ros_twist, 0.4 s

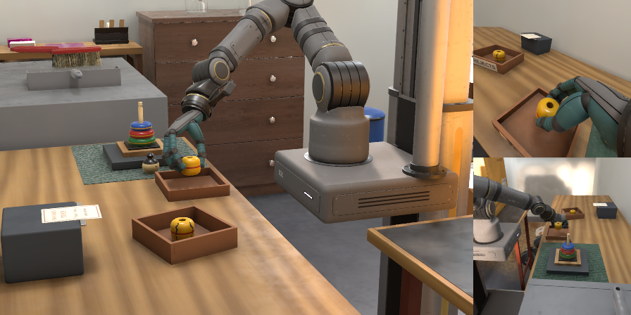R 413 76 50, -11 51 -85, 98 21 0, 30, tips 13 17 105, 20 59 105, 5 60 105. Base. Camera 727 1408 449, -28 -92 -27, -96 29 0

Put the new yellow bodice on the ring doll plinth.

twist: {linear: {x: 0.012, y: -0.060, z: 0.196}, angular: {x: -0.01, y: -0.01, z: -0.64}}
gripper: {position: 0.015}
thumb: {thumb_x: 0.000, thumb_y: 0.000, thumb_z: 0.000}
index: {index_x: 0.000, index_y: 0.000, index_z: 0.000}
middle: {middle_x: 0.000, middle_y: 0.000, middle_z: 0.000}
cmd_vel: {linear: {x: 0.000, y: 0.000}, angular: {z: 0.000}}
